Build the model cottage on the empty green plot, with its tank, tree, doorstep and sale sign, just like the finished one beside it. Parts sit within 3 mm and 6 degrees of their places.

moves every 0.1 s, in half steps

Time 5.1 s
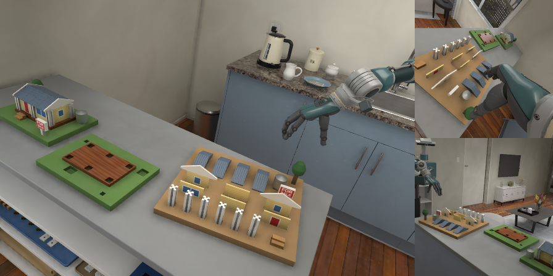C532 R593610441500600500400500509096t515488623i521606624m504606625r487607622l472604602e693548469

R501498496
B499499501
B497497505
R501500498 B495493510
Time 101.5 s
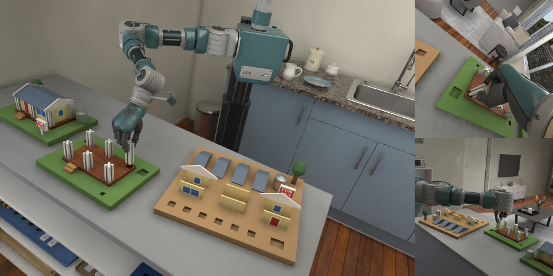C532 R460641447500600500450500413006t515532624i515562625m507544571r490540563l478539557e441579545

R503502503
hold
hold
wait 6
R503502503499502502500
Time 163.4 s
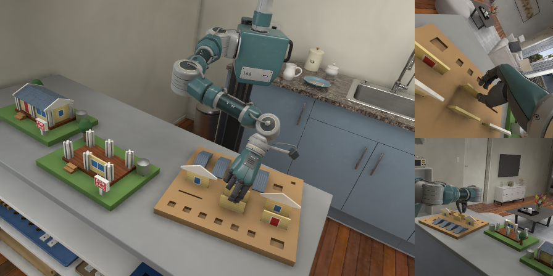C532 R544650413476597505468496405018t515530625i524564626m507564626r490540566l479539559e497591485

R502538501
R503530503t500504500i500496500m499496500
R503518503t500506500i500494500m499494500
R500510503t500506500i500493500m500494500
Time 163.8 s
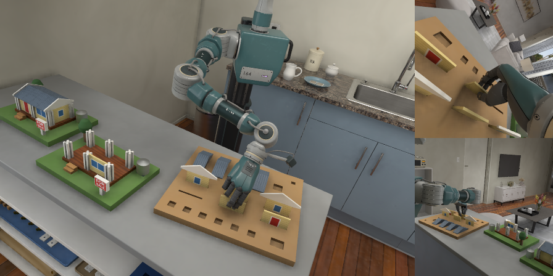C532 R545656413476597505468496405010t515535625i524559626m506559626r490540566l479539559e499594485

Rt500506500i500493500m500494500
Rt500505500i500493500m500494500
R503498503t500506499i500494499m500494499
Rt500505498i499497498m500498498r500500499
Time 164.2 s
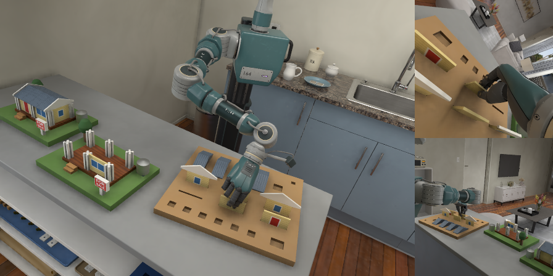C532 R544656413476597504468496405002t515537625i525553626m506554626r490540566l479539559e498595485

Rt500505498r500500498l500500498
R502496501r500500497
R502490501l500500498
R502486501
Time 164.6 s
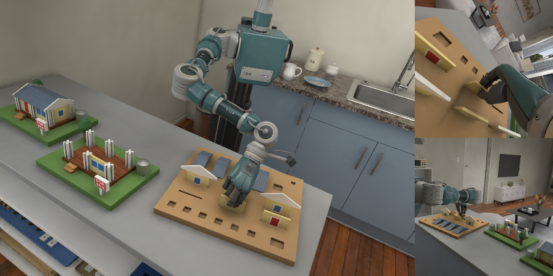C532 R544655413476597504468496405002t515538625i524554626m506555625r490540563l478539557e498594485

R503486503
R502488504t501504499r500501499l501501499
R500488503
R497474503
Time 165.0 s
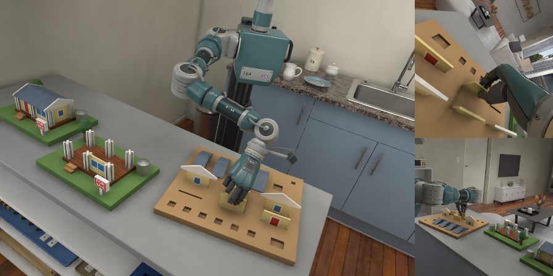C532 R544652413476597505468496405002t515538625i524554626m506555625r490541562l479540556e498593485

R489458507
R465450518e462468508
R439452530500502500500
R416458540500504500500
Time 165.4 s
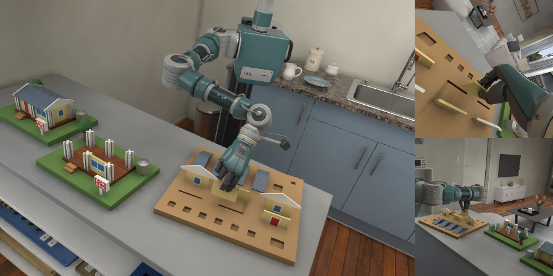C532 R535642418476597504467496406002t515538625i524554626m506555625r490541562l479540556e489588487

R407466545500506500500
R402472547502506501500
R402476547502506501500e416482558
R400478547
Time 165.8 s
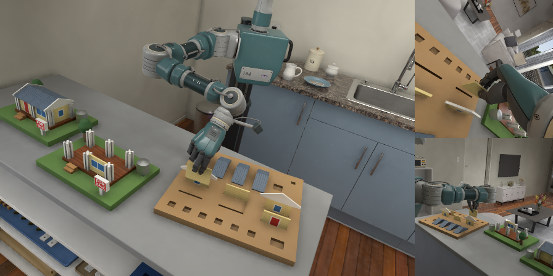C532 R513637427476597505463496407002t515538625i524554626m506555625r490541562l479540556e471585498

R398480549500504500500
R398480549500506500500
R398480549500506500500
R400480547502506501500e440484580
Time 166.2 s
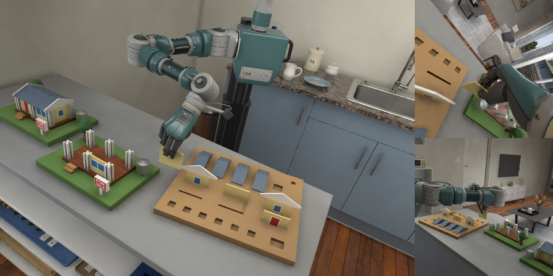C532 R491633437476597506460496408002t515538625i524554626m506555625r490541562l479540556e455583514

R400480547e449482582
R400480547500506500500
R398480549500506500500
R398482549502506501500
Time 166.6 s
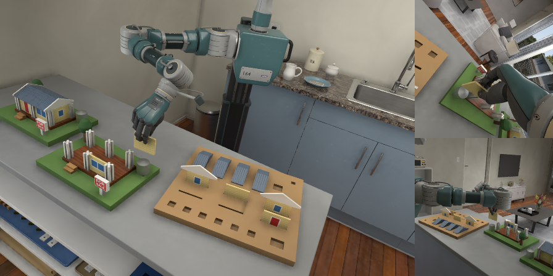C532 R469629447477597507456496410002t515538625i524554626m506555625r490541562l479540556e445580532

R400480547502504501500m500499500r500500499
R400480547500504500500
R398482549500506500500
R398488549500506500500
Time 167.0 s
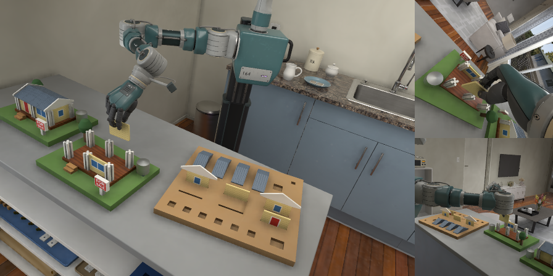C532 R447625456477597508453496412002t515538625i524554626m506556626r490541562l479540556e440579550

R402492547500504500500
R419504540500504500500
R440514529
R469518516
